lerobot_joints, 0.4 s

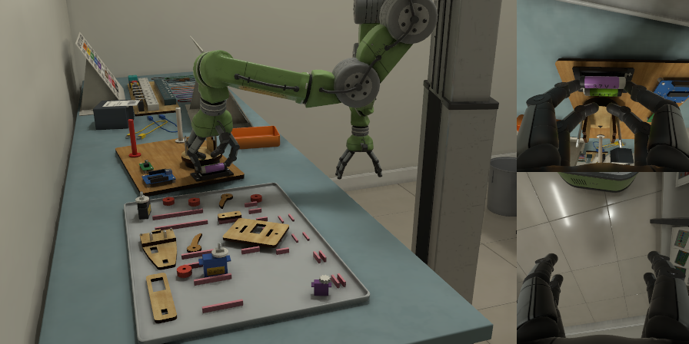R joints 92 -14 25 45 162 66 62, 71 -458 601, 0 0 -100, 99 13 0, 126, tips 18 -74 147, 18 74 147, -18 74 147, -18 -74 147. L joints 4 -8 34 78 159 118 -14, 505 146 874, 15 -30 -94, 89 45 -1, 59, tips 18 37 147, 18 -38 147, -18 -14 142, -18 14 142. Torso joints 788. Base. Camera 284 1371 1314, 8 -93 -36, -100 -7 -3
{"right_j1.pos": 92.3, "right_j2.pos": -13.7, "right_j3.pos": 24.7, "right_j4.pos": 45.1, "right_j5.pos": 162.1, "right_j6.pos": 65.9, "right_j7.pos": 62.2, "right_grip.pos": 100, "right_thumb_x.pos": 18.4, "right_thumb_y.pos": -73.9, "right_thumb_z.pos": 146.7, "right_index_x.pos": 18.4, "right_index_y.pos": 73.7, "right_index_z.pos": 146.7, "right_middle_x.pos": -18.4, "right_middle_y.pos": 73.7, "right_middle_z.pos": 146.7, "right_ring_x.pos": -18.4, "right_ring_y.pos": -73.7, "right_ring_z.pos": 146.7, "left_j1.pos": 3.8, "left_j2.pos": -8.2, "left_j3.pos": 34.5, "left_j4.pos": 77.5, "left_j5.pos": 158.6, "left_j6.pos": 117.9, "left_j7.pos": -13.5, "left_grip.pos": 47, "left_thumb_x.pos": 18.3, "left_thumb_y.pos": 37.1, "left_thumb_z.pos": 146.6, "left_index_x.pos": 18.4, "left_index_y.pos": -38.0, "left_index_z.pos": 146.6, "left_middle_x.pos": -18.4, "left_middle_y.pos": -13.6, "left_middle_z.pos": 142.0, "left_ring_x.pos": -18.4, "left_ring_y.pos": 13.6, "left_ring_z.pos": 141.9, "t1.pos": 787.9, "forward.pos": 0.0, "left.pos": 0.0, "turn_left.pos": 0.0}

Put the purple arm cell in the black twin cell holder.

{"right_j1.pos": 92.3, "right_j2.pos": -13.7, "right_j3.pos": 24.7, "right_j4.pos": 45.1, "right_j5.pos": 162.1, "right_j6.pos": 65.9, "right_j7.pos": 62.1, "right_grip.pos": 100, "right_thumb_x.pos": 18.4, "right_thumb_y.pos": -73.8, "right_thumb_z.pos": 146.7, "right_index_x.pos": 18.4, "right_index_y.pos": 73.6, "right_index_z.pos": 146.7, "right_middle_x.pos": -18.4, "right_middle_y.pos": 73.6, "right_middle_z.pos": 146.7, "right_ring_x.pos": -18.4, "right_ring_y.pos": -73.6, "right_ring_z.pos": 146.7, "left_j1.pos": 3.8, "left_j2.pos": -7.9, "left_j3.pos": 33.6, "left_j4.pos": 77.1, "left_j5.pos": 159.4, "left_j6.pos": 116.5, "left_j7.pos": -13.0, "left_grip.pos": 35, "left_thumb_x.pos": 18.3, "left_thumb_y.pos": 19.0, "left_thumb_z.pos": 142.9, "left_index_x.pos": 18.4, "left_index_y.pos": -13.2, "left_index_z.pos": 141.7, "left_middle_x.pos": -18.4, "left_middle_y.pos": -12.8, "left_middle_z.pos": 141.7, "left_ring_x.pos": -18.4, "left_ring_y.pos": 12.7, "left_ring_z.pos": 141.6, "t1.pos": 788.0, "forward.pos": 0.0, "left.pos": 0.1, "turn_left.pos": 0.0}
